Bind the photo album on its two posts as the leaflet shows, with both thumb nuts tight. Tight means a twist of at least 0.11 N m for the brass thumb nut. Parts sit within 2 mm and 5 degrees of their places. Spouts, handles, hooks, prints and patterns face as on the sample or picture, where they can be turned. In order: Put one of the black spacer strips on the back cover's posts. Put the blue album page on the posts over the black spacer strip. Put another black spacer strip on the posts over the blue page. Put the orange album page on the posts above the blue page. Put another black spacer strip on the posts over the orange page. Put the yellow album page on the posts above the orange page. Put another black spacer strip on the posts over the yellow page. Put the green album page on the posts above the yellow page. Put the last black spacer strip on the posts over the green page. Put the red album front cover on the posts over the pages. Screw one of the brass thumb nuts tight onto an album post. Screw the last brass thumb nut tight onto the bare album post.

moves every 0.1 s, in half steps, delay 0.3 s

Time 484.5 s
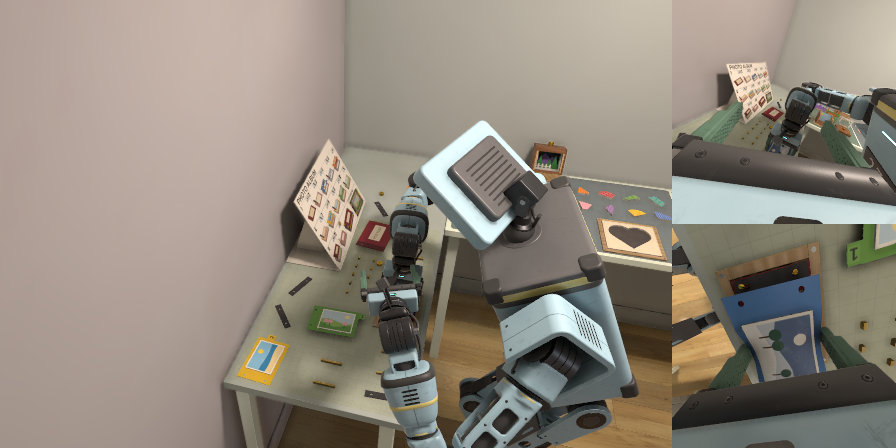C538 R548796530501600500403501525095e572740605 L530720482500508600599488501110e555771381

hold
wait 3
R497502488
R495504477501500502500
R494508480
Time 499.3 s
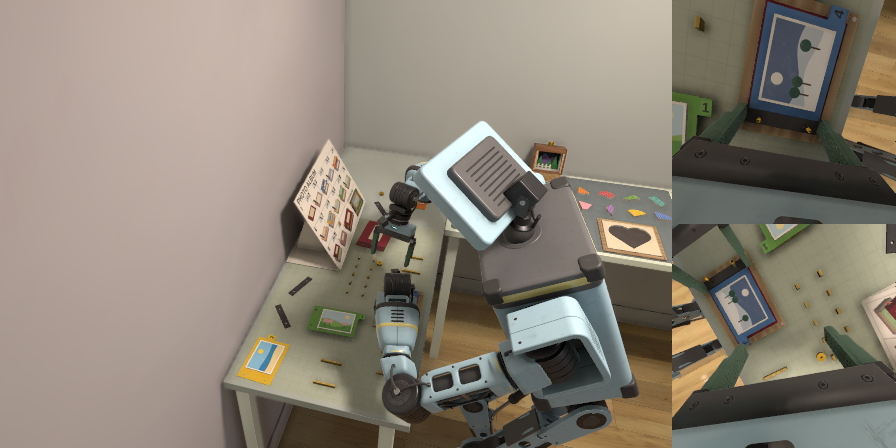C538 R541779558483594471414500551107e608729626 L544801513508596527596500473099e539766423

hold
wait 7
R503500508500500500503 L500494500
R506500517502498499500 L500486500
R513500535 L499466498
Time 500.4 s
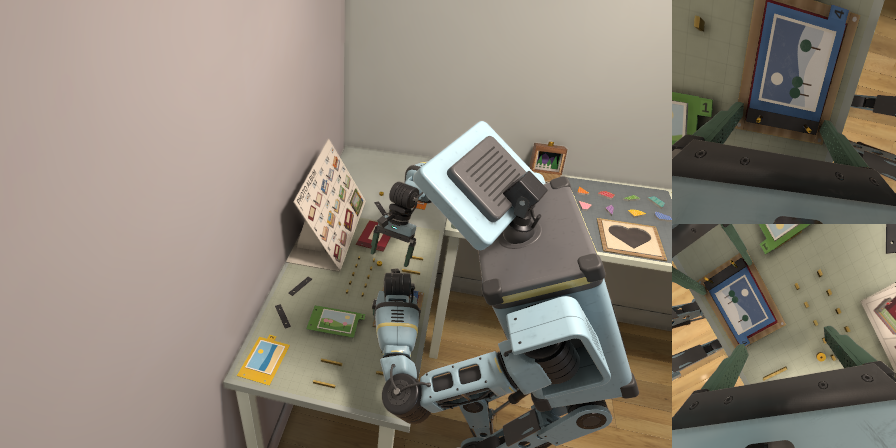C538 R541779558483594471414500551107e608729626 L544801513508596527596500473108e539766423

R516502551503498498500 L494450494
R524502570505498497500 L474442478497502502500
R529502586505496497500 L450446459492502503500
R532502598507496496500 L430462443491502501500
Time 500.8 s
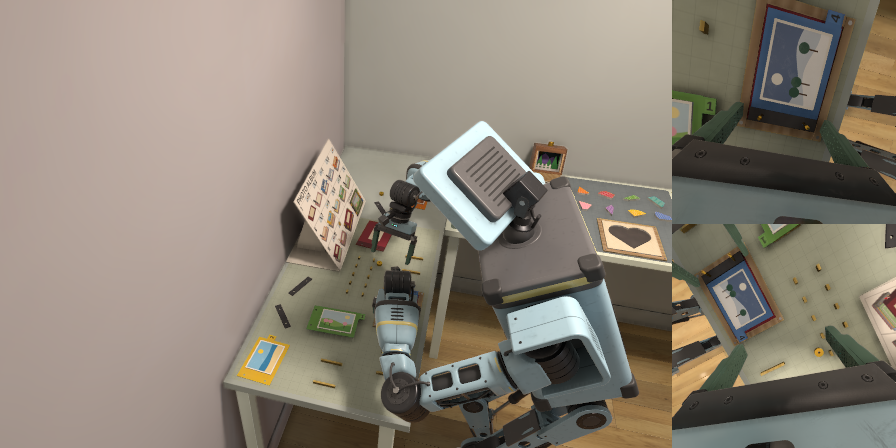C538 R543779563483594471413500550110e614727627 L543796513508596527596500473108e537763424

R534504602507496496500 L421480432491502501500
R534504604508496497500 L414490429492502503500
R534502604509496496500 L413496427492502503500
R535502603508496495500 L414498429492502503500
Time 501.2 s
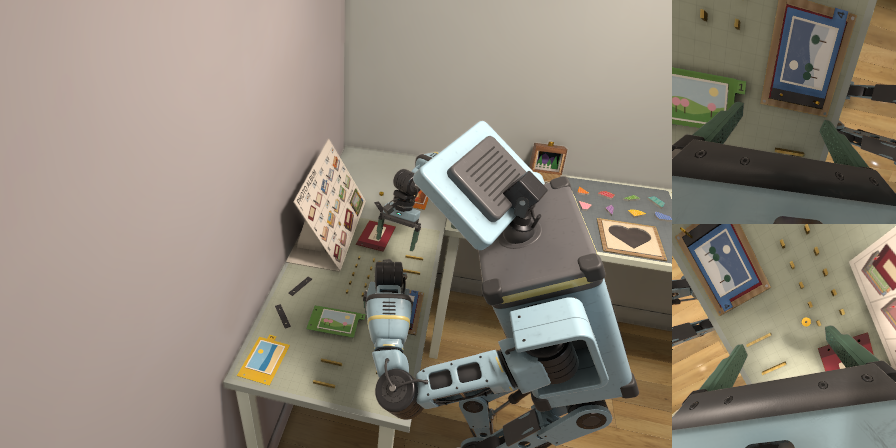C538 R548779580486596475412500548110e625723628 L534787505507597523596500472108e534757419

R534504604507496496500 L414498429491502504500
R534502604508494497500e534490495 L414498429491502504500
R535502606509494496500 L414498429492500503500
R534502604509496496500 L414500429492500503500
